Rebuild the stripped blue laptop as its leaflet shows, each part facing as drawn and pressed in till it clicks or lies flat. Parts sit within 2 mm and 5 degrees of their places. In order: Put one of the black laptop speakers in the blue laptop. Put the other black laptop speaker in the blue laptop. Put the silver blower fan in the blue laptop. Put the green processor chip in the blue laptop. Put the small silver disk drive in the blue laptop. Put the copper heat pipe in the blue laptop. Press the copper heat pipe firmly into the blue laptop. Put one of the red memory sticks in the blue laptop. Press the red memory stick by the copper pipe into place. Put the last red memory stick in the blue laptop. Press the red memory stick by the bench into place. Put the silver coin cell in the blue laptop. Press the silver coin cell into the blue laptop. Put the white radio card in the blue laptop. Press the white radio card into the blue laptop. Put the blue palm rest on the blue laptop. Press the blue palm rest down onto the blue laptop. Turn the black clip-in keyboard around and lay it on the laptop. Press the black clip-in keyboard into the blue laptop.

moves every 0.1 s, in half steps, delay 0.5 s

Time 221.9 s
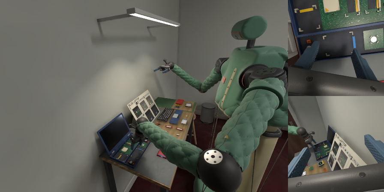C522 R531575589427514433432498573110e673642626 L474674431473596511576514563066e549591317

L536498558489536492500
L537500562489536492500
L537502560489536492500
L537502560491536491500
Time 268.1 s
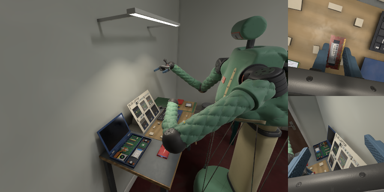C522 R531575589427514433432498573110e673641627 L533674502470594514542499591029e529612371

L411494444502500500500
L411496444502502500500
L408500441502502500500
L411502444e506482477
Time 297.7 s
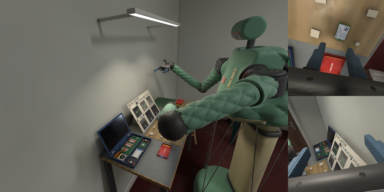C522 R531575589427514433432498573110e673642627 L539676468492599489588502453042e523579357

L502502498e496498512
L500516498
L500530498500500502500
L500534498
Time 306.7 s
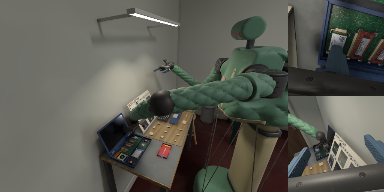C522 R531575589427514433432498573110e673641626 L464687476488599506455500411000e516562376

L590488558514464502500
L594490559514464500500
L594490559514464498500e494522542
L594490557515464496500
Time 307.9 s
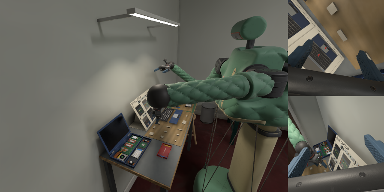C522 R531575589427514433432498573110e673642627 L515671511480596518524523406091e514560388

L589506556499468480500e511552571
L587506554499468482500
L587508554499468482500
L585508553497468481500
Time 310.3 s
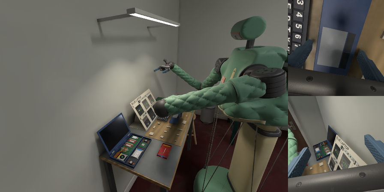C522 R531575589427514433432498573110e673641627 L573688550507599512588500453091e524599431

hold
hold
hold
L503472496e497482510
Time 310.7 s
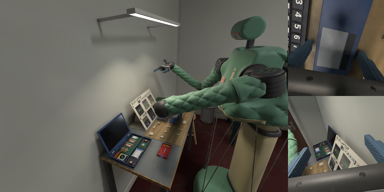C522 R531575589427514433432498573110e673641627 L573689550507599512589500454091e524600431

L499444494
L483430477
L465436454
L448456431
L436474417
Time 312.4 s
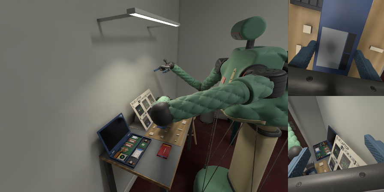C522 R531575589427514433432498573110e673642627 L538671507507599513589500454078e517581383

L429502410
L430502412
L430504412
L430504414e522494451
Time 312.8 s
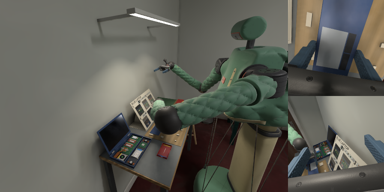C522 R531575589427514433432498573110e673642627 L522671489507599513589500454078e520577364

L430506414e521494455
L430506416e520498461
L430508412500498500500e520500465
L432510413e516504472
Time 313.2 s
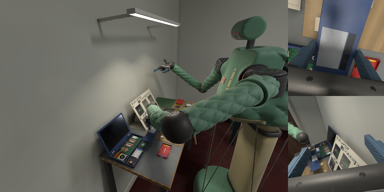C522 R531575589427514433432498573110e673642627 L507672470507599513589500454078e526574348

L440522426e513510480
L451534438
L473542466
L492546487
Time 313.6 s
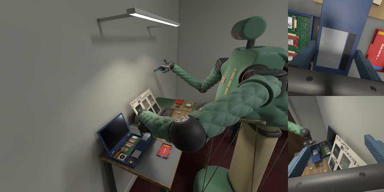C522 R531575589427514433432498573110e673642627 L492674452507599513589500454078e531573336

L502530498
hold
hold
hold
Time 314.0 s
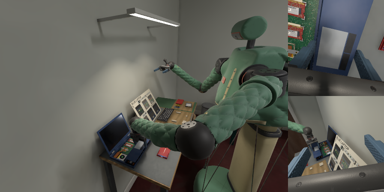C522 R531575589427514433432498573110e673642627 L479680437507599513589500455078e535574330

hold
L493498503
L487498506
L491500505
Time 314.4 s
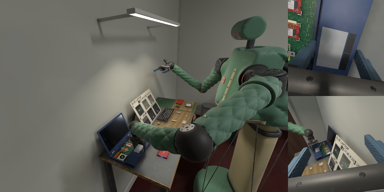C522 R531575589427514433432498573110e673642627 L479685437507599513589500455078e535577331

L498504500502500500500
L503506496
L503504496
L500506498
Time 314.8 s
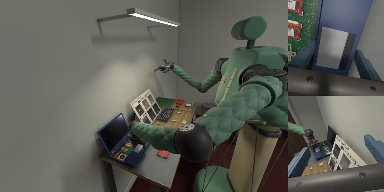C522 R531575589427514433432498573110e673642627 L478685437507599513589500455078e535577331

L500508498
hold
hold
hold
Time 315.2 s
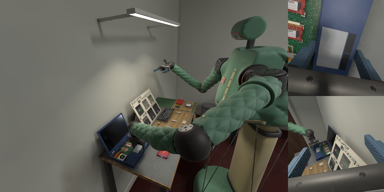C522 R531575589427514433432498573110e673642627 L477687438507599514589500455078e535578332

L502500498500500500510
L502498498500500500506
hold
hold
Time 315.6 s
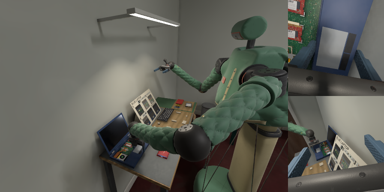C522 R531575589427514433432498573110e673642627 L477687438507599514589500455078e534579333

hold
hold
hold
hold
L502488498
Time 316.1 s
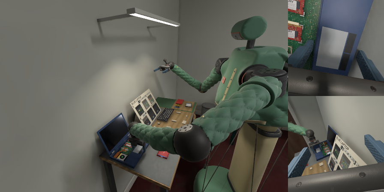C522 R531575589427514433432498573110e673642627 L477688438507599513589500455084e534579333

L502478498500500500460
L502482500500500500460
L505492505500500500460
L505498507500500500467
L505502507
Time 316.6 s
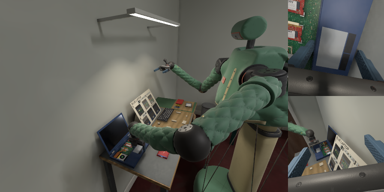C522 R531575589427514433432498573110e673642627 L477687438507599513589500455084e534579333

L504504503
L502506498
L502510498
L502514498e494506513
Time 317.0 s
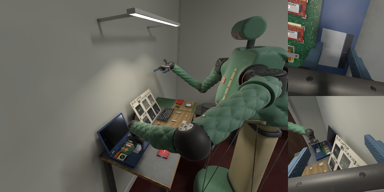C522 R531575589427514433432498573110e673642627 L478685439507599513589500455044e534578332

L504520499
L504526499
hold
L502524498
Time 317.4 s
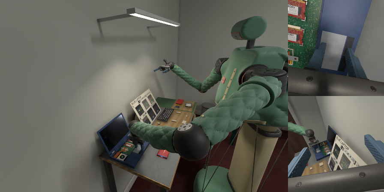C522 R531575589427514433432498573110e673642627 L478686440507599513589500455040e534579333

hold
hold
L502500498
L504472501502500500540
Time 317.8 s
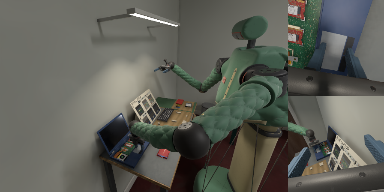C522 R532575589427514433432498573110e673642627 L478687440507599513589500455040e533578334

L512442516502500502540
L527422534501500506540
L541440561502500512540
L552470581505500517531e478492537
L555486593507500519500
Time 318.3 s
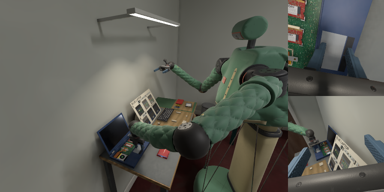C522 R531575589427514433432498573110e672642627 L478686440507599513589500455040e533578334

L553490593505498521500
L555492589505498521500
L555490589507500519500
L557488592505500517500
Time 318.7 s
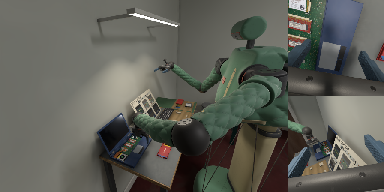C522 R532575589427514433432498573110e673642627 L484674450500599515589506455107e533573333

L555490589504500517500e472520577
L555492591504500515500e471518585
L556494594502500510500
L555496591499498506500
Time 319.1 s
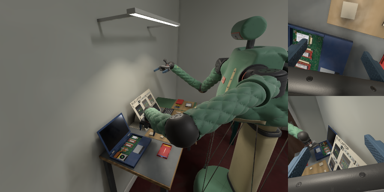C522 R531575589427514433432498573110e673642627 L495673470485597518587522456110e528574342

L555496591
L557498592498500502500e481518608
L555498591496500497500
L555500591493500493500
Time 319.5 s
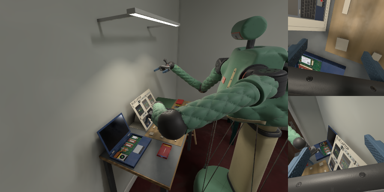C522 R531575589427514433432498573110e673642627 L506671490474594521584533457110e523577357

L555504589491502491500
L555504589492502489500
L555504591490500484500
L555504591489500482500
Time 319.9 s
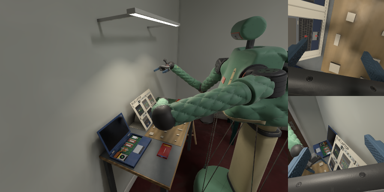C522 R531575589427514433432498573110e673642627 L518671511473594519584533457110e518582377

L557506592489500482500
L555508589490500484500
L555508589490502484500
L549516578492502487500
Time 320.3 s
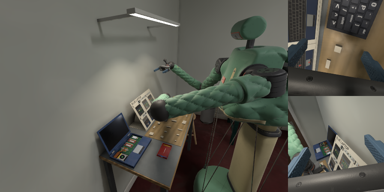C522 R531575589427514433432498573110e673641627 L529672531480597513586523455110e517586401

L541528565493500491500
L525538538
L511540510500500498500
L501524496
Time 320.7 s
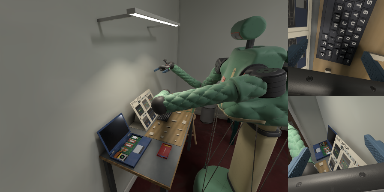C522 R531575589427514433432498573110e673641627 L541674552494600504588508453110e520590425

hold
L502498498
hold
hold
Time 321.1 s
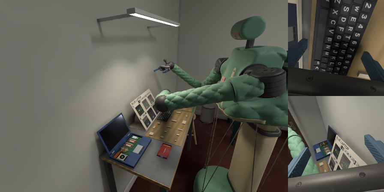C522 R531575589427514433432498573110e673641627 L548682564500600499588500453110e526596442

hold
L503504496503500507500
L503512494506500511500
L505514495
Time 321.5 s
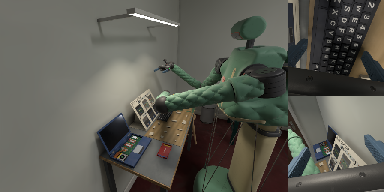C522 R531575589427514433432498573110e673641627 L548684563500600500588500453110e526598442

L503512496
L500506500
L496502501
L498500500497500495500
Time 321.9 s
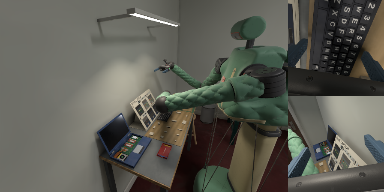C522 R531575589427514433432498573110e673641627 L548685563497600501588503453110e526598442

L500500498495500491500
L502500498497500493500
hold
hold
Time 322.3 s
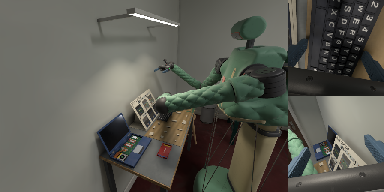C522 R531575589427514433432498573110e673641627 L548688563495600503588505453110e527599442

hold
L503496496500500500488
hold
hold
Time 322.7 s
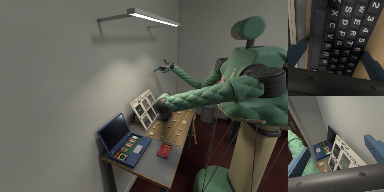C522 R531575589427514433432498573110e673641627 L548689564500600500588500453110e527600442

L500498498
hold
hold
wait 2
L502470498
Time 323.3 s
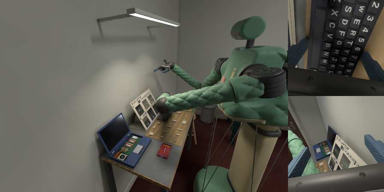C522 R531575589427514433432498573110e673641627 L548688563500600500588500453107e527600442

L501444494500498500500
L497432479500488500500
L496438461500478500500
L492456444500470500500
L490480434500464500500
L487490427500460500500
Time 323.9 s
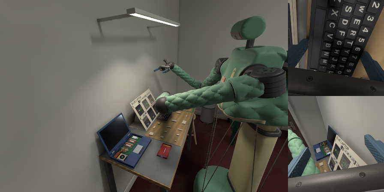C522 R531575589427514433432498573110e673641627 L548685563500600500588500453107e527599442

L489492429498462500500
L488492431498462500500e490502444
L488492433500462500500e493504442
L486490431500462500500e495508439
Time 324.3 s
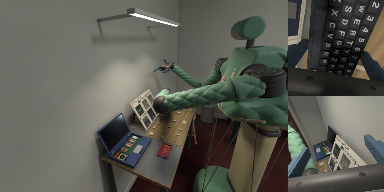C522 R531575589427514433432498573110e673641627 L546675554500600500595501470107e523594434

L486490431500462500500e497508439
L487492429500462500500e499506439
L487492429500460500500
L486492431498462500500
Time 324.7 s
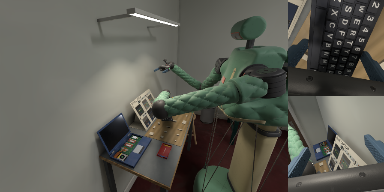C522 R531575589427514433432498573110e673641627 L543673540499600500600501499107e520594419

L482494433498462500500
L482494431500460500500
L482494431500460500500
L482494433500462500500
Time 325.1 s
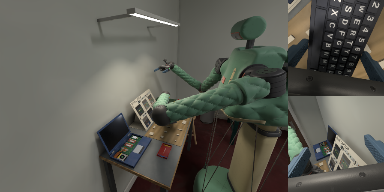C522 R531575589427514433432498573110e673641627 L540672525499600500596501528107e519595404

L480494434500462500500
L478494432500462500500
L478496434500462500500
L475496436500462500500e512498445
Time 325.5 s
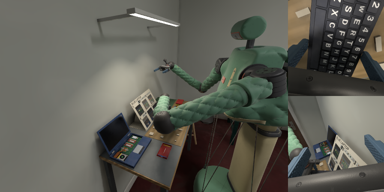C522 R531575589427514433432498573110e673641627 L536671510500600500584500555107e520596388

L472496435498460500500
L469496437498462500500
L465498438500462500500
L464498442500462500500
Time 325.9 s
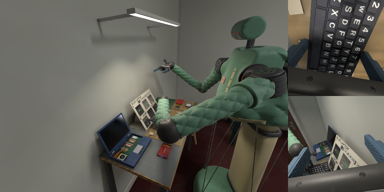C522 R531575589427514433432498573110e673641627 L531671496500600500565500576107e523598373

L460498445500462500500
L456498447500460500500
L451500450500460500500
L448500456500462502500
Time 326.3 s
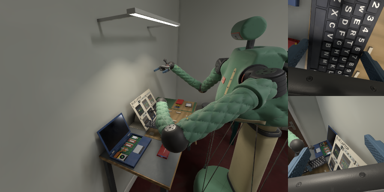C522 R531575589427514433432498573110e673642627 L525671482500600499539501592107e527597359

L446500457500462502500e509496481
L445500461500462500500e506496485
L443500463500462500500e505500491
L441502465500460502500e505506495
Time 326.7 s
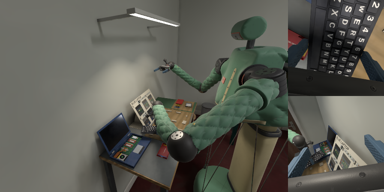C522 R531575589427514433432498573110e673642627 L515671471501600500511500599107e531598348

L438502468500460502500e502506500
L438502470500462500500e499506504
L436502472500462500500e497504508
L437502474500462502500
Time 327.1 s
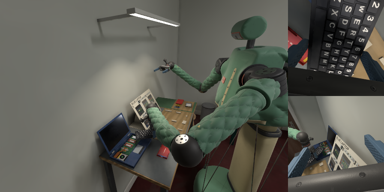C522 R531575589427514433432498573110e673642627 L503672462501600500482500598107e534597342

L435502474500462502500
L435502476500460500500
L437502478500460500500
L437502478500462502500
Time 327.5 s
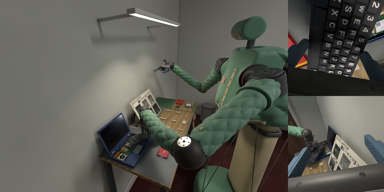C522 R531575589427514433432498573110e673642627 L490673456501600500454501589107e535597340

L437506478500462502500
L442518481500466502500
L452528485500472500500
L471540490500482500500
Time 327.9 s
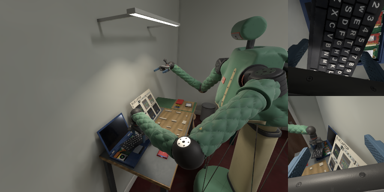C522 R531575589427514433432498573110e673642627 L475674451501600499430501571107e535598341

L491544495
L502528498
hold
hold
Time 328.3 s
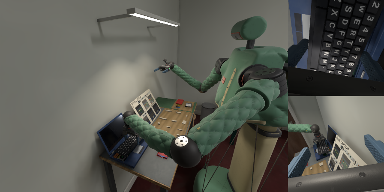C522 R531575589427514433432498573110e673642627 L462677447501600499414501551107e534600344

hold
L487496506
L476498512
L482498509
